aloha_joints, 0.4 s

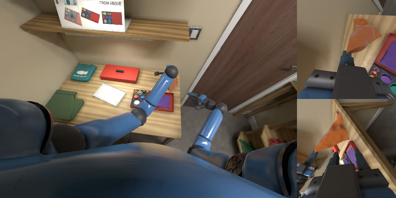R joints 28 4 100 56 -83 21, 553 -260 121, 61 61 -50, -36 -36 -86, 50. L joints -32 33 85 -22 -79 -62, 686 -65 227, 71 -1 -71, -71 0 -71, 2. Torso joints 687. Base. Camera 97 9 796, 50 7 -86, 14 -99 0
[-0.557, 0.583, 1.480, -0.385, -1.373, -1.075, 0.02, 0.492, 0.077, 1.740, 0.986, -1.450, 0.362, 0.54, 0.687, 0.000, 0.000, 0.000]

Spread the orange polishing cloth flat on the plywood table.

[-0.577, 0.591, 1.587, -0.393, -1.488, -1.102, 0.00, 0.492, 0.077, 1.740, 0.985, -1.450, 0.363, 0.54, 0.687, 0.000, 0.000, 0.000]
